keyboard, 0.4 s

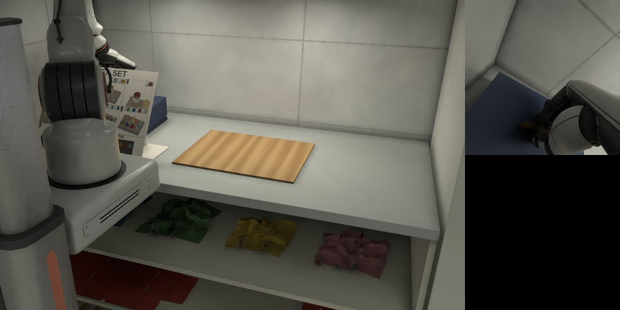R -432 468 1624, 1 100 -3, 46 3 89, 0, tips 22 55 176, 34 74 177, 9 73 178, -14 58 88, -30 56 80. Base. Camera 580, 0 40 92, 100 0 0

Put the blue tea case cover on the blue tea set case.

> f3 w1
